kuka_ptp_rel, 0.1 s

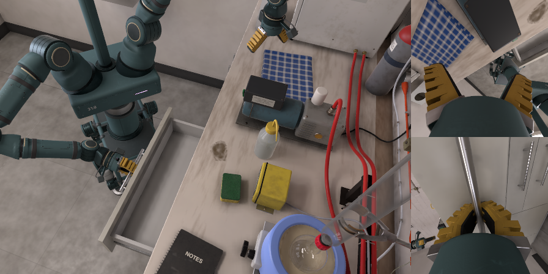R joints 58 82 37 126 -48 -33 26, 485 -51 793, 67 69 -26, -18 -19 -97, 0. L joints 26 9 -1 81 -18 80 -26, 444 499 1199, 0 0 -100, 0 -100 0, 87. Torso joints 103. Camera 1093 -86 1876, -49 28 -83, 44 90 4

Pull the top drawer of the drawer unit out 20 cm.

L: PTP_REL {A1 0.47, A2 0.26, A3 -0.38, A4 -0.32, A5 0.20, A6 -0.19, A7 0.16}
